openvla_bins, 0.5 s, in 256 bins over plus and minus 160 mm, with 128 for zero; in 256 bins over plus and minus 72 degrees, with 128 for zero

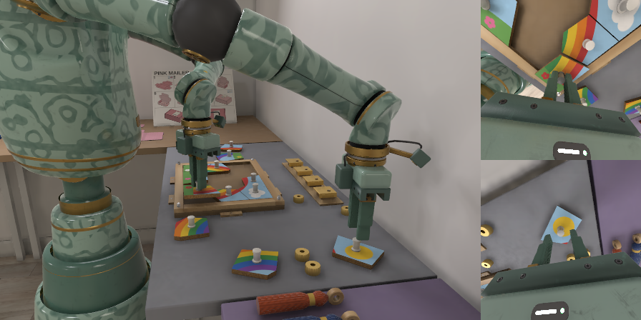R 209 118 634, 0 96 29, 2 29 -96, 36. L -98 53 843, 0 96 28, 67 21 -71, 14. Base. Camera 357, -1 -96 -29

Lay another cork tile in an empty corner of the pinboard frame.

128 140 132 128 128 128 82 129 135 129 128 129 129 0 128 128 128
